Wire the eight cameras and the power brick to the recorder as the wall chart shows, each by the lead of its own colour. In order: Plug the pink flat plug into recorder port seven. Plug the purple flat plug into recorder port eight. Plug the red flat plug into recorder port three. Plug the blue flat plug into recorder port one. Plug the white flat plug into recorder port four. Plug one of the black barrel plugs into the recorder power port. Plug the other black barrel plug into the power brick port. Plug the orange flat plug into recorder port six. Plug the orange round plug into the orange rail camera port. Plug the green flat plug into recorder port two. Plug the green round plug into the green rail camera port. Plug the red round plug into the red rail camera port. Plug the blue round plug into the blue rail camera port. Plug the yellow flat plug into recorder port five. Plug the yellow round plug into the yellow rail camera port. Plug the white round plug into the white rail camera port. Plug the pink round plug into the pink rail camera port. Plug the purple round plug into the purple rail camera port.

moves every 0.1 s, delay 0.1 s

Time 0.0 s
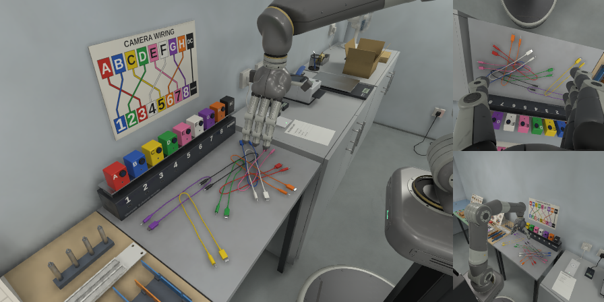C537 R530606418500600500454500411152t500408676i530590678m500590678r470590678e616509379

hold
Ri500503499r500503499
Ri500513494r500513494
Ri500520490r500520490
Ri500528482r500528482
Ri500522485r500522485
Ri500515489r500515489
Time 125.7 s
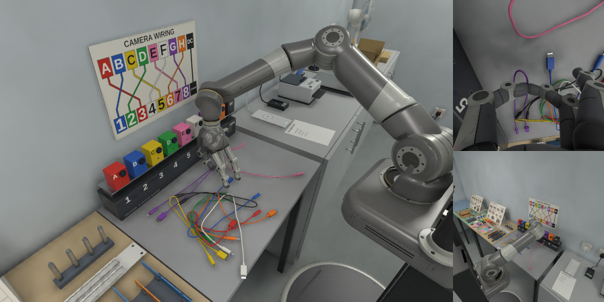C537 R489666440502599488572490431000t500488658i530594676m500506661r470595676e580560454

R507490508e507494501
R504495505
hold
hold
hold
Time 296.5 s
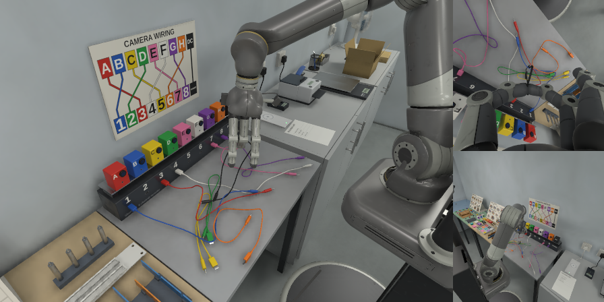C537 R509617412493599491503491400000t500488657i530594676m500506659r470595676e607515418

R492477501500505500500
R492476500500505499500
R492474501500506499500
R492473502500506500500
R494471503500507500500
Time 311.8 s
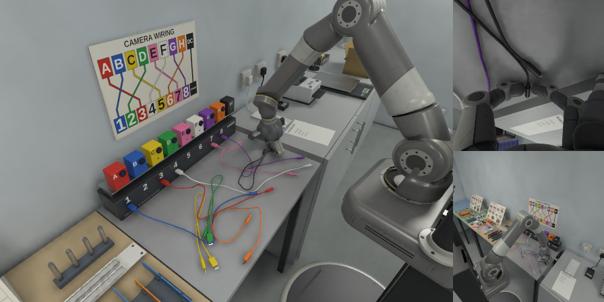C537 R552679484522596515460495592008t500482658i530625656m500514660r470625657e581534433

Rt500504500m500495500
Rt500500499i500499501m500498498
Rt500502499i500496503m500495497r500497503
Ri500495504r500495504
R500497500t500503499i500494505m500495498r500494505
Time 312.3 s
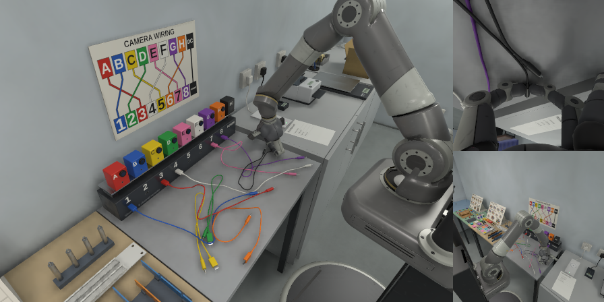C537 R552679484522596515460495592004t500483658i530623659m500511660r470624658e581534433

R500493500i500492506m500495498r500494505
R501491500t500504498i500492506m500495498r500492506
R501490500i500492506m500494497r500492506
R500487500t500505498i500492505r500492506
R500485500i500492505m500493497r500492505
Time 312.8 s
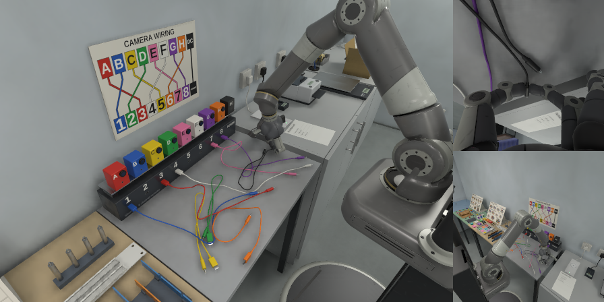C537 R552675484522597515460495592003t500484658i530612666m500510660r470613666e584531431

R500483500i500492505r500492505
R500483501i500492505r500493504
R500486500i500492505m500493496r500492504
R500489500i500492504r500493504
R500494500
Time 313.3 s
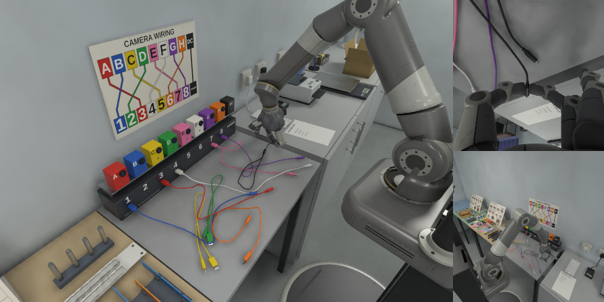C537 R552666484521597515460495592003t500484658i530601674m500510661r470602673e587527427

Rr500494502
Ri500497501r500497501
hold
R500499500500499500500t500505496i500499500m500492495
R498494500501491501500t500508495i500502499m500488493
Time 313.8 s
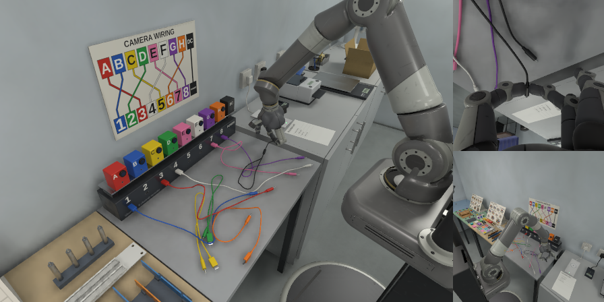C537 R552665484522596515460495592003t500484658i530595676m500510661r470596675e587527427

R496489500503481502500i500501500r500499500
R495487500504477503500t500510494m500485491
R494487501504476504500t500512493m500482489
R493487503504476503500
R492488503504476503500t500513492i500501499m500481488r500501500
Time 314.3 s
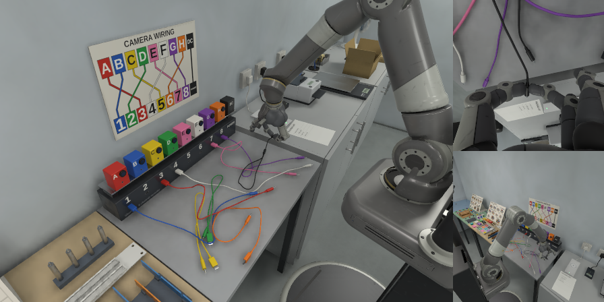C537 R549659485509596527429487570003t500484658i530596676m500510661r470595676e594520421

R491490503503476505500i500502499m500480487r500503499
R491492504501475506500t500513491i500504498r500504499
R492495505500476507500t500514491i500504498m500479486r500504498
R491496506500476507500m500478486
R491498505499476507500t500515490m500477485
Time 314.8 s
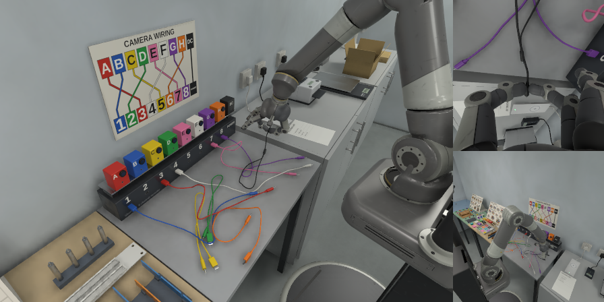C537 R543655487486595529407477530002t500484658i530599674m500510661r470600674e606518422

R491499506499476508500e532507524
R491500507499476508500i500499500m500476483r500499501e533511527
R490501506499476508500t500516489i500499501e536517531
R490502507499476509500e541524536
R491502507499476509500t500517488i500498501m500474481r500497501e544531540
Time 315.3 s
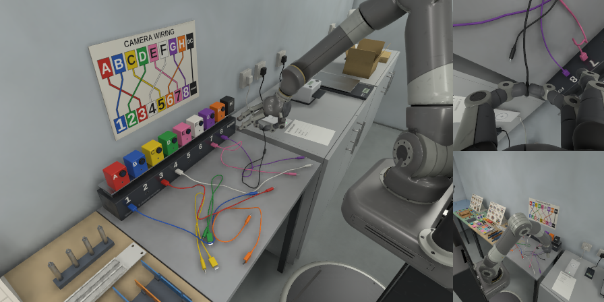C537 R537654489463591516408465485002t500484659i530600674m500510661r470600674e623525437

R491502508499476508500e544538541
R490504508499476508500e539544540
R487508511497477508500t500518488i500498501m500473480r500498501
R484512514496479507500
R483516515495481506500
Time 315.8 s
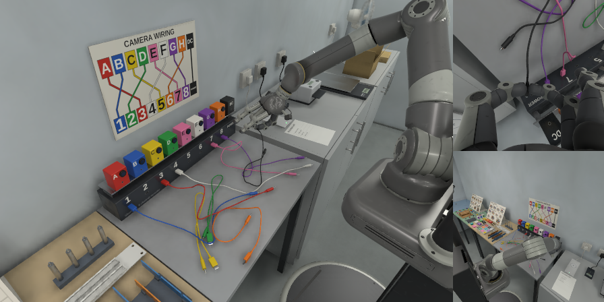C537 R531657494448585493429452448002t500484659i530597675m500510661r470597675e640550459

R483518514495482506500
R485518513496484505500
R486516512496486504500
R486513510498491503500
R486512509500496502500
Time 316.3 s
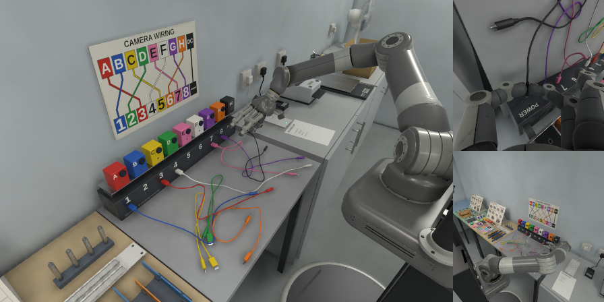C537 R522666501446578469453442434002t500485659i530596676m500510661r470596676e634574471

R488509508501498502500t500517488i500498501m500474481r500498501
R490506507501499501500t500514491i500496502m500479486r500496502
R494503504t500510493i500494502m500484490r500494502
R498500501501500500500t500509494i500497501m500486492r500497501
R500500500i500500499r500500499
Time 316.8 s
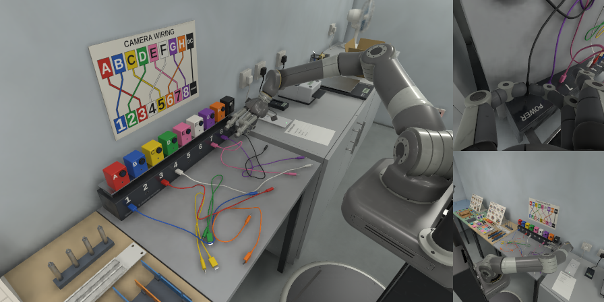C537 R517670504446578468456441432002t500484659i530591678m500510661r470591678e629579473

Ri500503499r500503499
R500500500
hold
hold
R496500503501502502500
R493501506501503503500
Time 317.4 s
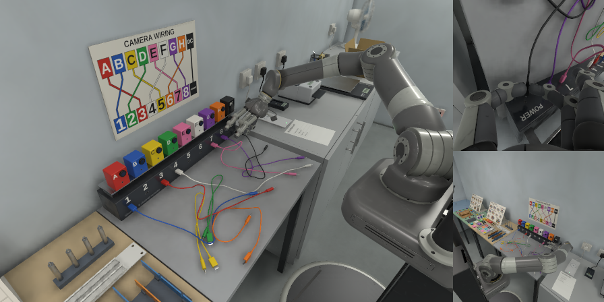C537 R517670504445578469456442432002t500484659i530594677m500510661r470593677e629579473

R493501505
R494501504500501501500
R495500503
R497499502
R497500502
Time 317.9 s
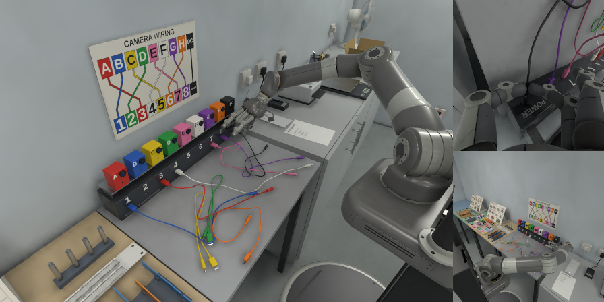C537 R513670507442576471456441433002t500484659i530594677m500510661r470593677e628581474

R497500502
R497500502t500510494i500501500m500484490r500501499
Rt500512493m500482488
Rt500513491m500479485
Rt500515490m500477484r500501500
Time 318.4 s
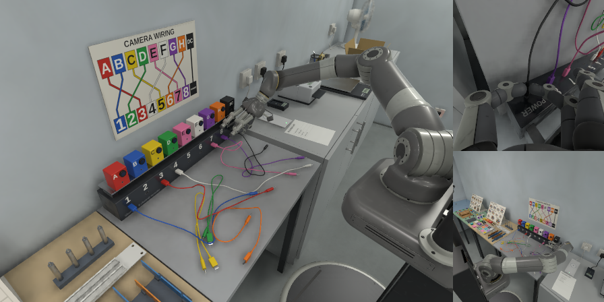C537 R513670507442576470456441433002t500484659i530595677m500510661r470594676e627581474

Rt500516489m500474481
Rt500518488m500472479
hold
hold
R498499501
R497499502
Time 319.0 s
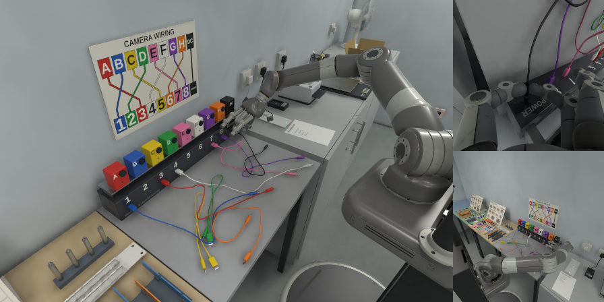C537 R513670507442576471456441433002t500484659i530595677m500510661r470595676e627581474

R496499503
R496500503
R496500503
R495499503
R495499504
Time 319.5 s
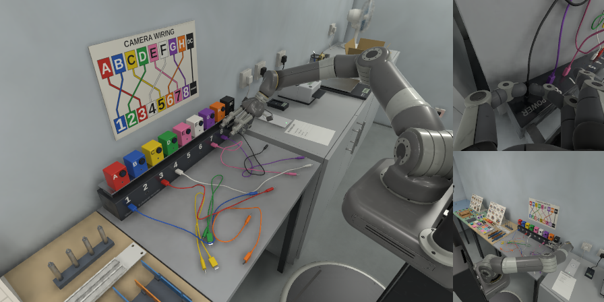C537 R512670508443576470456441433002t500484659i530595677m500510661r470595676e626581474

R495500503501500500500
hold
R497499502
hold
hold
R498499502
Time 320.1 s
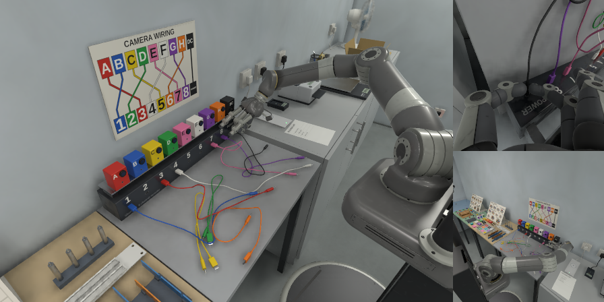C537 R512670508443577471456441432002t500484659i530595677m500510661r470595676e625581474

R499500501t500514491m500478485
Rt500505497m500492495
Rt500499500m500501500
Rt500498500m500502500
Rt500496500m500504500
Rt500495500m500505500
